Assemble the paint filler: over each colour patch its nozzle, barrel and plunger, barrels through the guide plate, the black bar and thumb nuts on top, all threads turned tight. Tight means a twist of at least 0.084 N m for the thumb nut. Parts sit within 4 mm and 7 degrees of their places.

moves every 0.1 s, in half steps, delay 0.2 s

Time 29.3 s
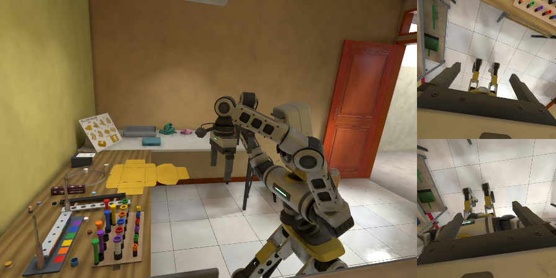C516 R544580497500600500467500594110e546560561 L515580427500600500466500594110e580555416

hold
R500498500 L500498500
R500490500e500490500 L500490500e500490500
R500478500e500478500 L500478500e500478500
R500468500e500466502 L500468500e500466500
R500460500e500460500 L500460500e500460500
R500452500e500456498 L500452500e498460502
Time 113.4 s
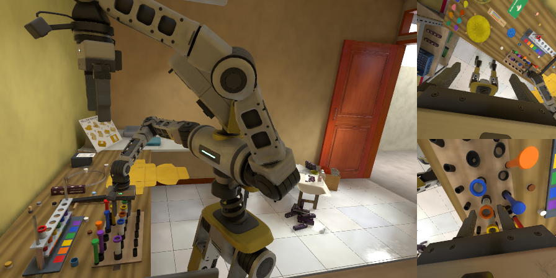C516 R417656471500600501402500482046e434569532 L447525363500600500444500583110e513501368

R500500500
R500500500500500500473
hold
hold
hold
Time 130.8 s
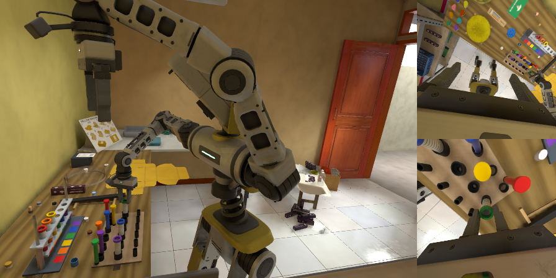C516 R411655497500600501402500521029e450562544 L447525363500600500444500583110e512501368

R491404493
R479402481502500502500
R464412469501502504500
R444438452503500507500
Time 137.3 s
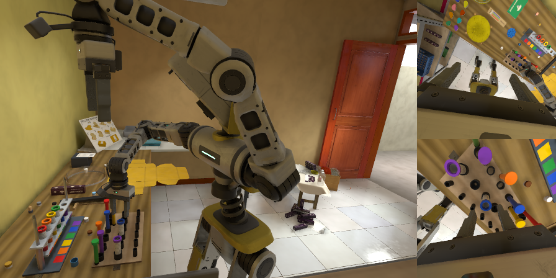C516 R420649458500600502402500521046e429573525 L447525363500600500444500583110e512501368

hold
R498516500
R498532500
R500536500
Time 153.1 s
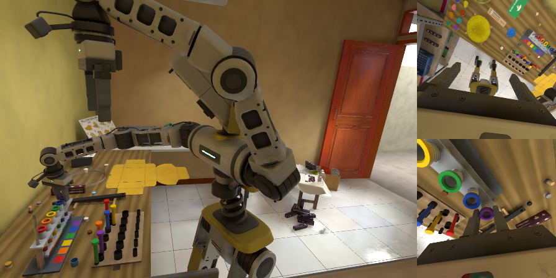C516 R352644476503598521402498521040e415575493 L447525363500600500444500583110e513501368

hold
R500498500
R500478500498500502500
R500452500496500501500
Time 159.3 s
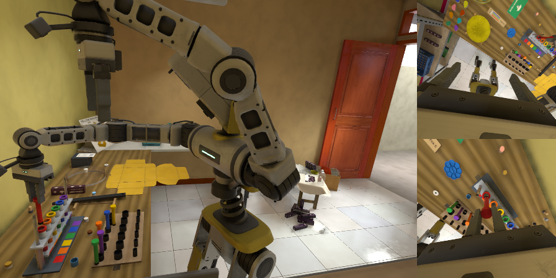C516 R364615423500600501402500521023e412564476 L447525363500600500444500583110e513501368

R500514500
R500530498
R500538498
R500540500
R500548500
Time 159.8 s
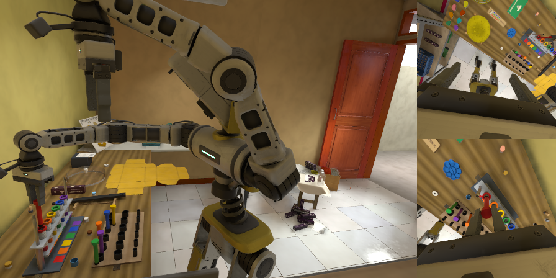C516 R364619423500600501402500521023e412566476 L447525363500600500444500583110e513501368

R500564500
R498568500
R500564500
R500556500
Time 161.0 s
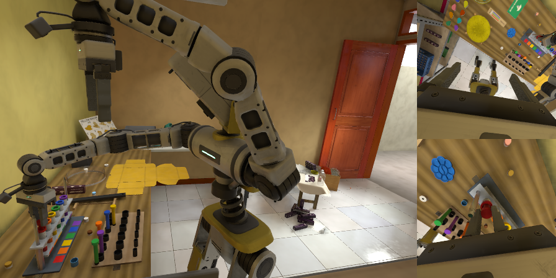C516 R364637423500600501402500522023e413574475 L448525363500600500444500583110e513501368

Re500492502
hold
hold
R502490500
R502470502
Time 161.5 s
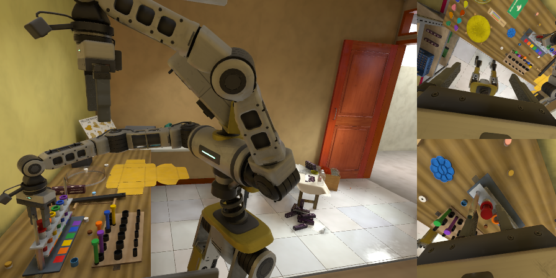C516 R364637423500600501402500522040e413573475 L447525363500600500444500583110e513501368

R513456510
R542462528
R568476546
R581490554
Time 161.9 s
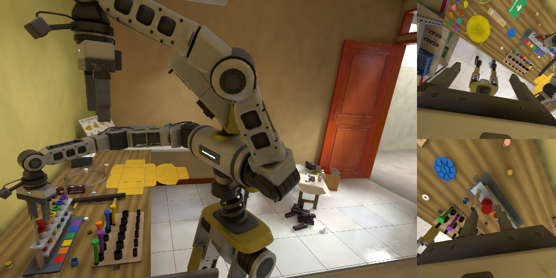C516 R367630425500600501402500522040e413570482 L447525363500600500444500583110e513501368

R585498555
R585502555
R581508554e525492578
R578522551
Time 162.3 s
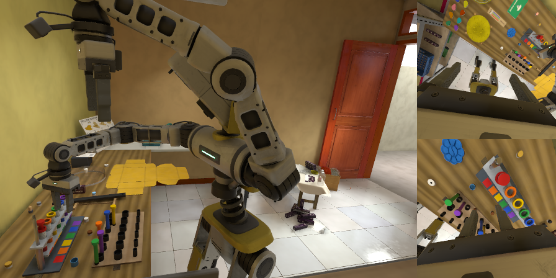C516 R384628436499600501402499522040e416570503 L447525363500600500444500583110e513501368

R570540544
R552562532
R530570518
R513560508
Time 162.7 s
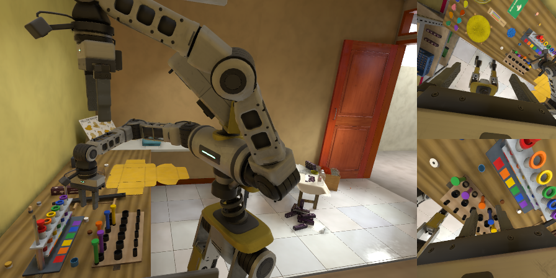C516 R399634446500600501402499522040e421571515 L448525363500600500444500583110e513501368

R504542503
R500520500
hold
hold
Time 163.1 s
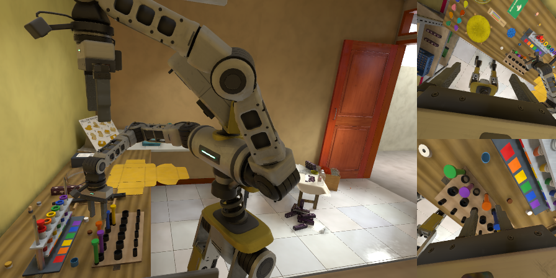C516 R402646448500600501402500522040e422574515 L447525363500600500444500583110e513501368

R500516500
R500532500
R500536500
R500528500
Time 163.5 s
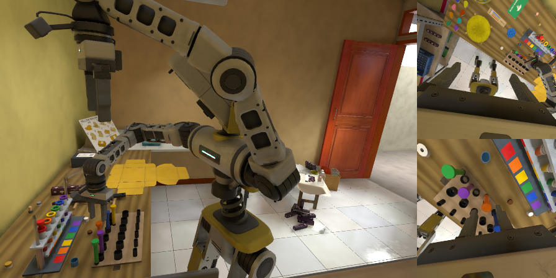C516 R402648448500600501402500522040e422575514 L447525363500600500444500583110e513501368

R500516500
hold
hold
hold
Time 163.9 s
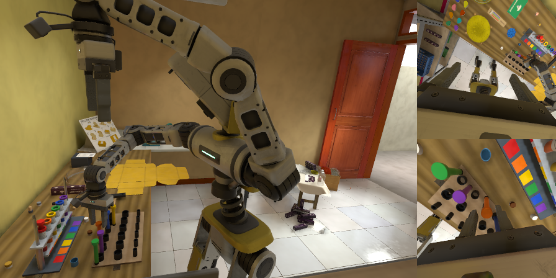C516 R402653448500600502402500522040e422577513 L447525363500600500444500583110e513501368

R500498500500500500473
hold
R500500500
hold
R500486500
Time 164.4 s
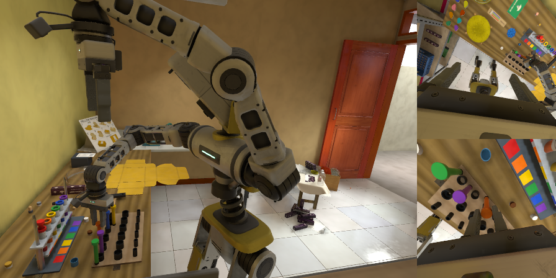C516 R402653448500600502402500522023e422577513 L447525363500600500444500583110e513501368

R500458500
R498430500
R496410499
R492398497e499462508
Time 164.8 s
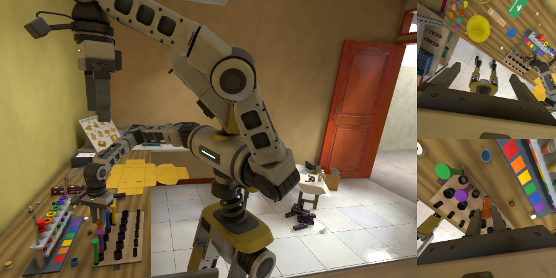C516 R402647448500600501402500522023e422574515 L447525363500600500444500583110e513501368

R486394496
R475398492
R462404486
R442418480
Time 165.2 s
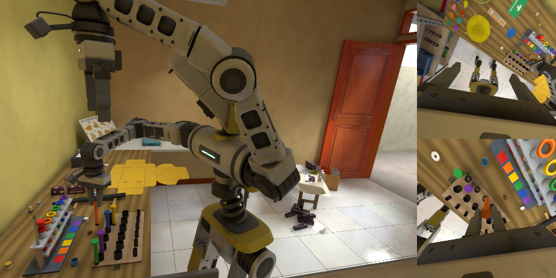C516 R400625447500600501402500522023e421567515 L447525363500600500444500583110e513501368

R425438473
R412464467
R402486466
R400502465e481490423
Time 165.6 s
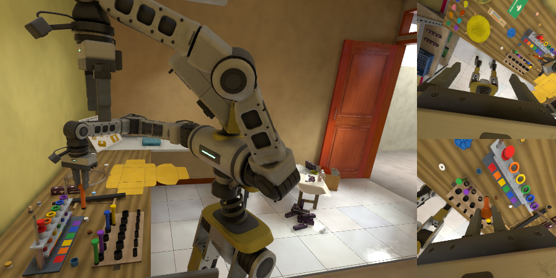C516 R386609442501600501402501522023e416563504 L447525363500600500444500583110e513501368

R402512466
R423524473
R456538486
R480536495
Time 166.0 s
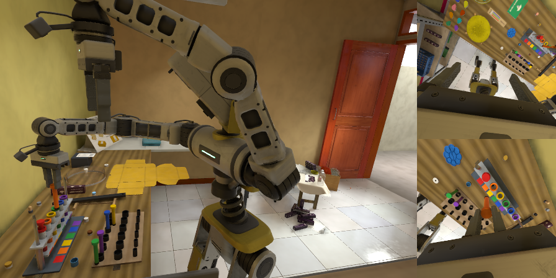C516 R366609435502600501402501522023e413562486 L447525363500600500444500583110e513501368

hold
hold
hold
R500502502
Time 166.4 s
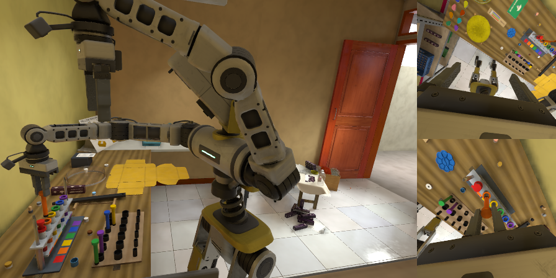C516 R362614434500600501402500522023e412564484 L447525363500600500444500583110e513501368

hold
R500502502
hold
hold
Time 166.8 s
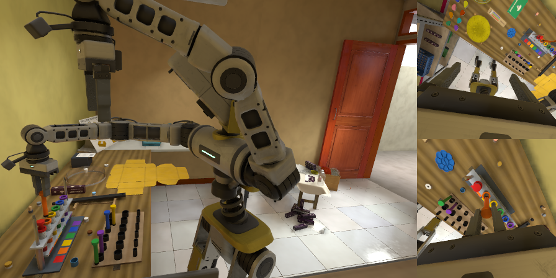C516 R362615434500600501402500522023e412564484 L447525363500600500444500583110e513501368

hold
R500518498
R501534496
R501540496
R500538498
R500550500
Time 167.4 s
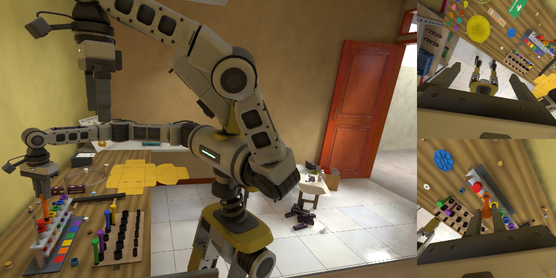C516 R362620434500600501402500522023e412567484 L447525363500600500444500583110e513501368

R500566502
R500566502
R500560500
R500550500
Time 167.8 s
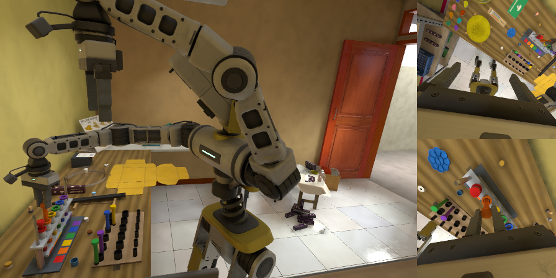C516 R362630434500600502402500522023e413572484 L448525363500600500444500583110e513501368

R498540500
R500518500
R500508500
Re499492504
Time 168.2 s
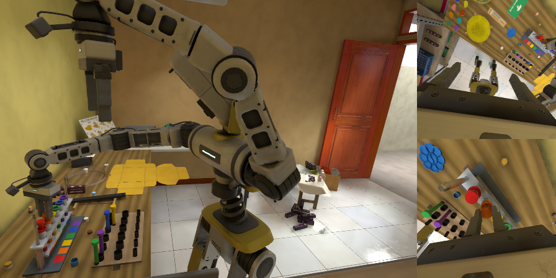C516 R362636434500600501402500522023e413574483 L448525363499600500444500583110e513500368

hold
R500506500
hold
R500506500500500500517
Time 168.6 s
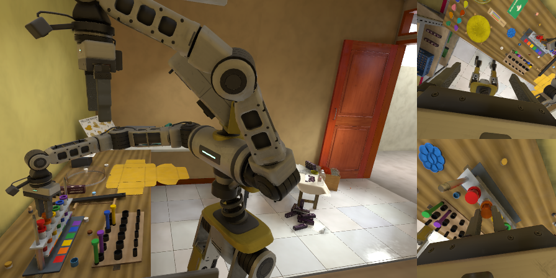C516 R362636434500600501402500522023e413573483 L448525363499600500444500583110e513501368

hold
hold
hold
R500496500
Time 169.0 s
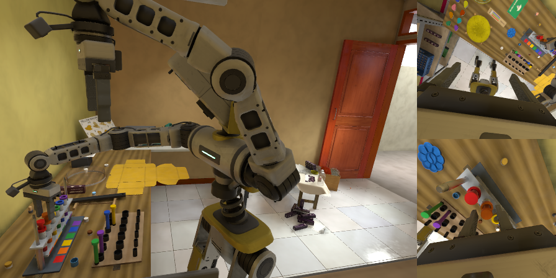C516 R362637434500600502402500522040e413573483 L447525363500600500444500583110e513501368

R502476502
R509456509
R533458535
R556474561
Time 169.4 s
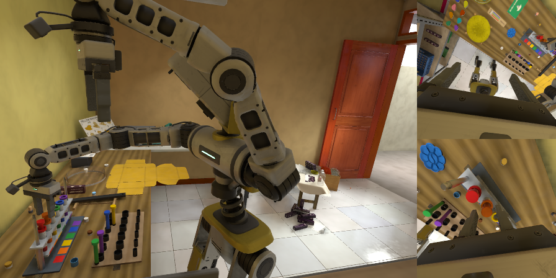C516 R362632435500600501402500522040e413571485 L447525363500600500444500583110e513501368

R566488574
R570496575
R572500575
R572502575
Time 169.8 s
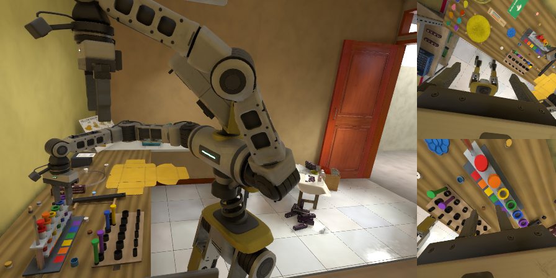C516 R376628449499600501402499522040e418570507 L447525363500600500444500583110e513501368

R572504575
R572510575
R568522572
R565534568
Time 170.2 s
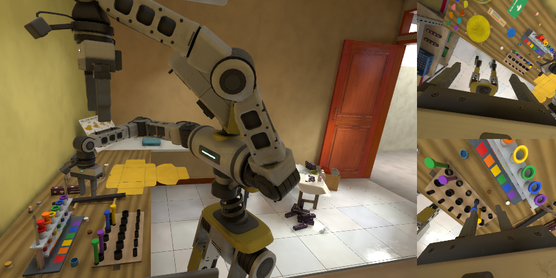C516 R391629465499600501402499522040e428568526 L447525363500600500444500583110e513501368

R555552556
R542564544
R525560526
R509546509
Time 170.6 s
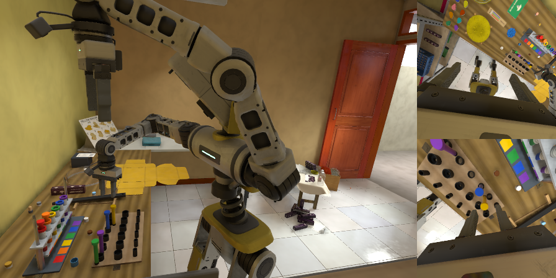C516 R403640478500600501402499522040e439566537 L448525363500600500444500583110e513501368

R502526502
hold
hold
R500500500
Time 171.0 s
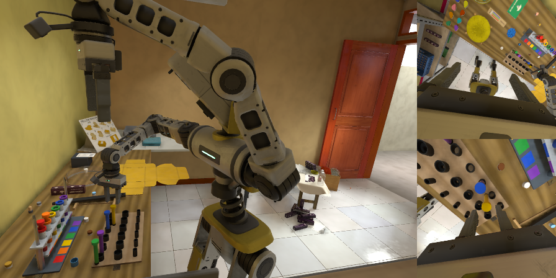C516 R404646479500600501402500522040e439567537 L447525363500600500444500583110e513501368

hold
hold
hold
R498498498
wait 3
R500516500
R500532500
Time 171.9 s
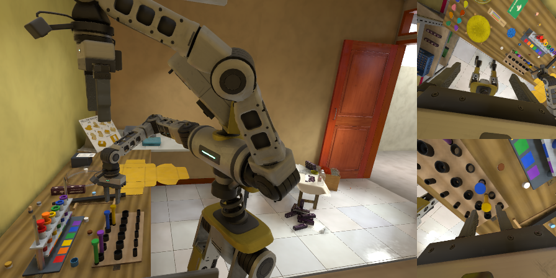C516 R404646479500600502402500522040e439567536 L447525363500600500444500583110e513501368

R500536500
R500530500
R502516500
R500504500
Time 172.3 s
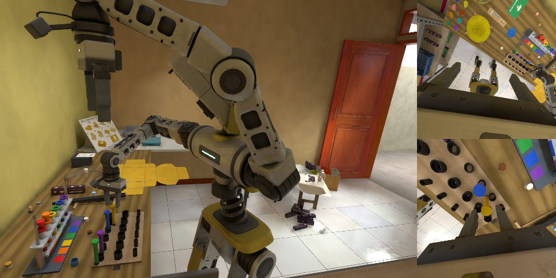C516 R404652479500600502402500522040e437569535 L447525363500600500444500583110e513501368

R500500500
hold
R500500500500500500473
hold
hold
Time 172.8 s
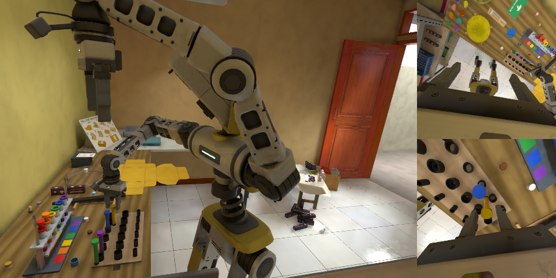C516 R404653479500600501402500522035e437569535 L447525363500600500444500583110e513501368

hold
R500496500
R500472500
R498444500
R498418498
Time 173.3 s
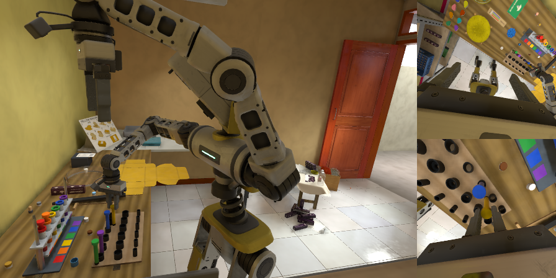C516 R404652479500600502402500522023e438568535 L447525363500600500444500583110e513501368

R495402495
R489396492
R480398485
R467404475
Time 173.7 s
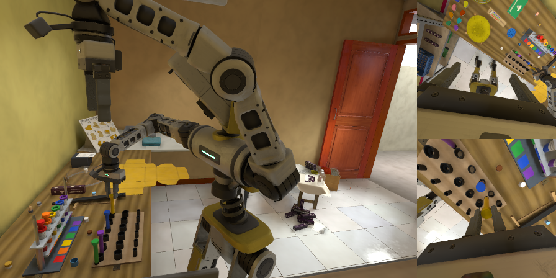C516 R403634478500600501402499522023e440565538 L447525363500600500444500583110e513501368

R454414465e457494462 Le500498500
R440432453
R427448445
R420470438
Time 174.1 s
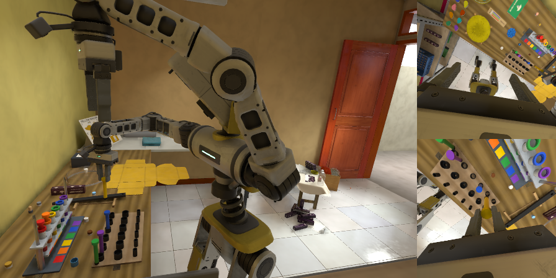C516 R395614472500600501402500522023e432564530 L447525363500600500444500583110e513501368

R416486436
R414498435
R414504435
R416510437
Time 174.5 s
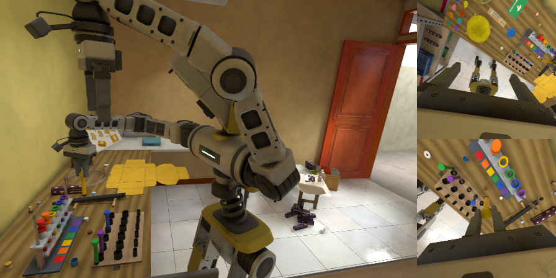C516 R378608458501600501402501522023e419564511 L447525363500600500444500583110e513501368

R423518443
R449530462
R474536482e494504471
R490526497
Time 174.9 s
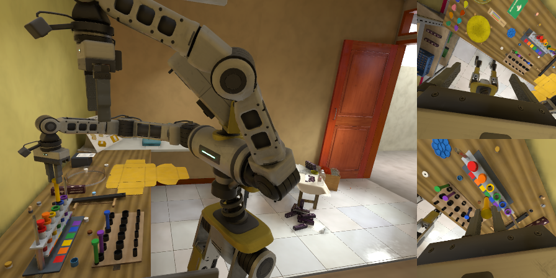C516 R361610445501600501402501522023e413565492 L447525363500600500444500583110e513501368

hold
hold
hold
R498518500
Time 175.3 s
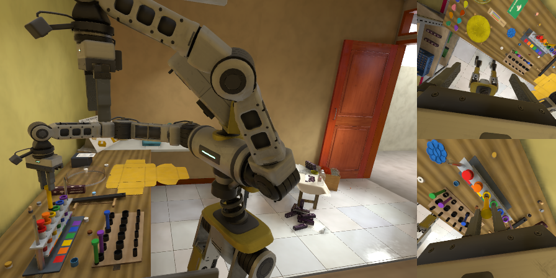C516 R359615444500600501402500522023e413565491 L447525363500600500444500583110e513501368

R498536500
R498542500
R500540500
R500548500
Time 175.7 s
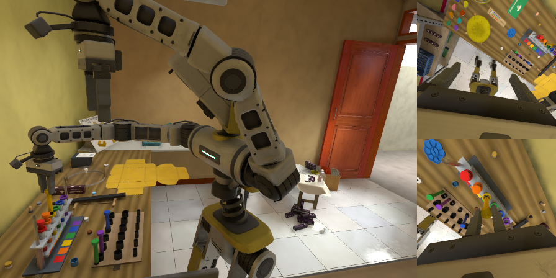C516 R359621444500600501402500522023e413568491 L447525363500600500444500583110e513501368

R500562500
R500564502
R500558502
R500550500
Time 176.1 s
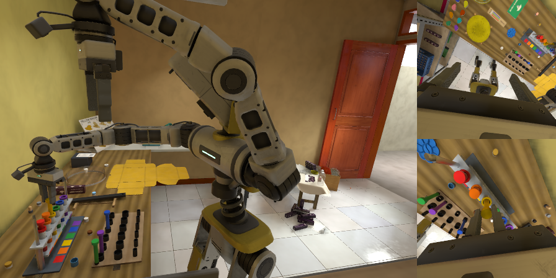C516 R359631444500600501402500522023e414572490 L448525363500600500444500583110e513501368

R500540500
R500518500
R500506500
hold
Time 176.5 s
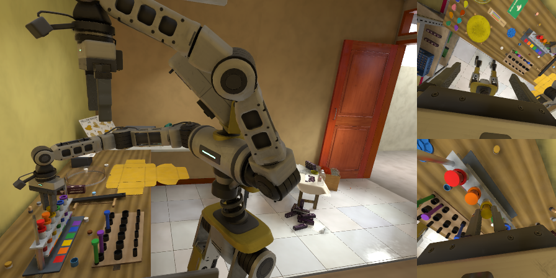C516 R359637444500600501402500522023e414575489 L448525363499600500444500583110e513501368

R500504502
hold
hold
R500504500500500500517
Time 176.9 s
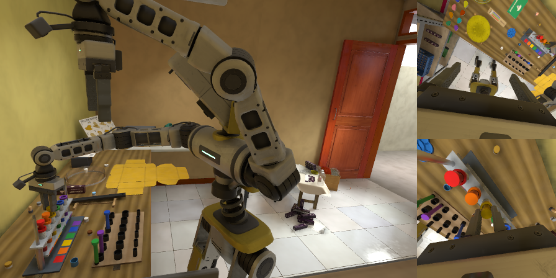C516 R359637444500600501402500522023e414575490 L448525363500600500444500583110e513501368

hold
hold
hold
R502496500
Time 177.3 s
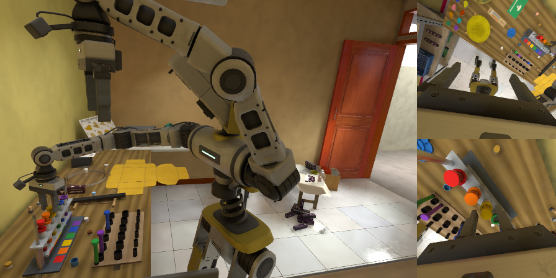C516 R359637444500600501402500522040e414575490 L447525363500600500444500583110e513501368

R502476500
R508454497
R536456485e501480522
R569472471e505482535
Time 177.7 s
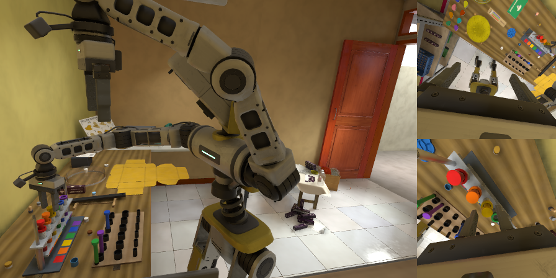C516 R360632444500600501402500522040e414573491 L447525363500600500444500583110e513501368

R588488464e506496531
R592496461e505506521
R592500461e506504517
R594502461e501504504
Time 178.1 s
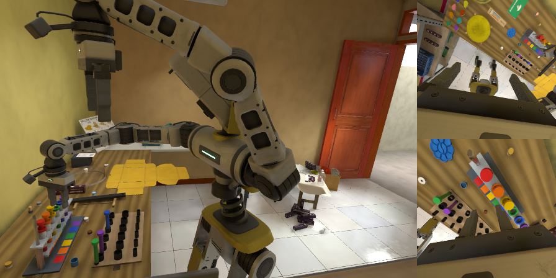C516 R377628437499600501402499522040e415572497 L447525363500600500444500583110e513501368

R594502461e500506498
R592504461e499506494
R588512462e498508488
R579526467
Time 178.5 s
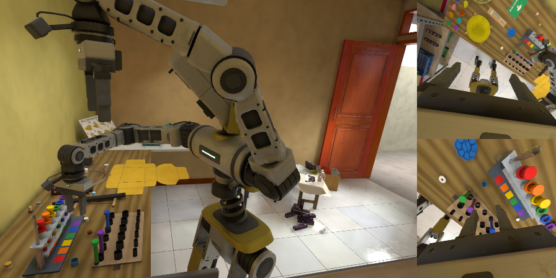C516 R397629428499600501402499522040e415573498 L447525363500600500444500583110e513501368

R556554476
R532576486
R513570496
R502548500
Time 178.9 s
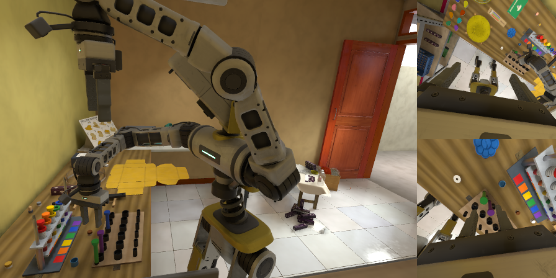C516 R410639423500600502402499522040e415578494 L447525363500600500444500583110e513501368

R500524500
hold
hold
hold
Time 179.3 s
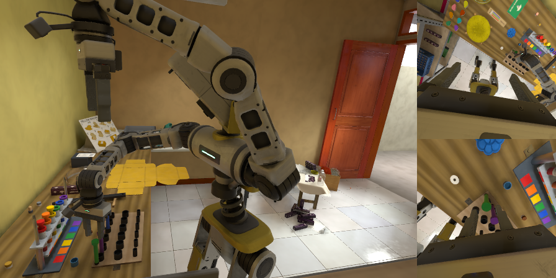C516 R410646423500600501402500522040e416581493 L447525363500600500444500583110e513501368

hold
R500516500
R500532500
R500536500
R500530500
R500518500
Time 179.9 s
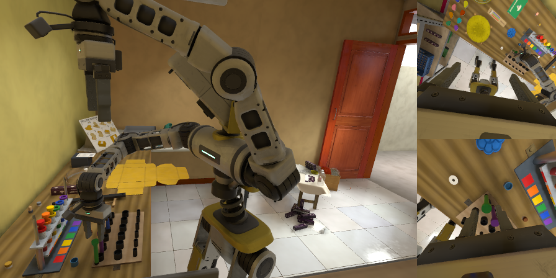C516 R410650423500600501402500522040e416583493 L447525363500600500444500583110e513501368

hold
hold
hold
R500500500500500500473
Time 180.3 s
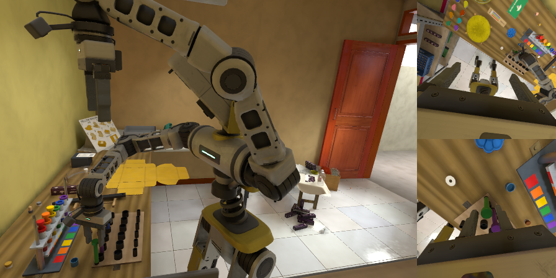C516 R410653423500600501402500522040e416584493 L447525363500600500444500583110e513501368

hold
hold
hold
R500484500
R500456500
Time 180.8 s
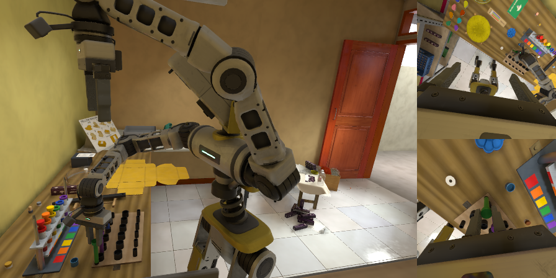C516 R410653423500600501402500522023e416584493 L447525363500600500444500583110e513501368

R500428500e493464509
R500406502
R495394503
R491392505
